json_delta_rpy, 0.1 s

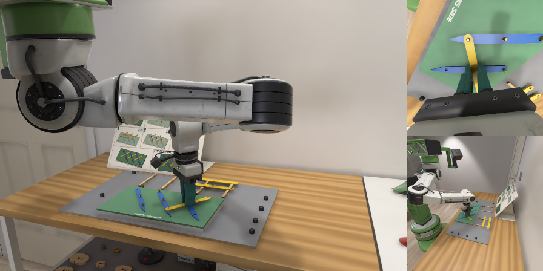R 676 -52 42, 0 0 -100, 58 81 0, 15. Base. Camera -76 -484 461, 87 43 -25, 44 -90 -4

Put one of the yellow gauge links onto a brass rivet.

{"arm": {"grip": 0.29}}
